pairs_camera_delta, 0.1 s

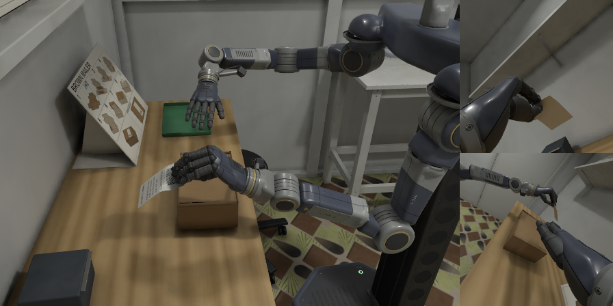R -61 -74 1188, -4 97 22, -7 22 -97, 30, tips 55 104 74, 27 143 96, 4 154 102, -17 145 98, -40 123 85. L -108 40 830, -97 26 2, 23 82 52, 0, tips 16 -42 123, 22 -51 125, 6 -51 125, -12 -43 120, -27 -49 109. Base. Camera 678, 0 -85 -53

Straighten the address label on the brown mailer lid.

R: position x=-30 y=+15 z=+3 rotation rx=-0.6 ry=-5.1 rz=-2.2 grip=-1 thumb thumb_x=-1 thumb_y=+1 thumb_z=+0 index index_x=+0 index_y=+0 index_z=+0 middle middle_x=+0 middle_y=+0 middle_z=+0 ring ring_x=+0 ring_y=+0 ring_z=+0 little little_x=+0 little_y=-1 little_z=+1 | L: position x=+12 y=-19 z=+29 rotation rx=-0.1 ry=+0.2 rz=+0.6 thumb thumb_x=+2 thumb_y=-25 thumb_z=-12 index index_x=-3 index_y=+18 index_z=-9 middle middle_x=+0 middle_y=+10 middle_z=-6 ring ring_x=+0 ring_y=+0 ring_z=+0 little little_x=+0 little_y=+0 little_z=+0 | base forward=+0 left=+0 turn_left=+0.0
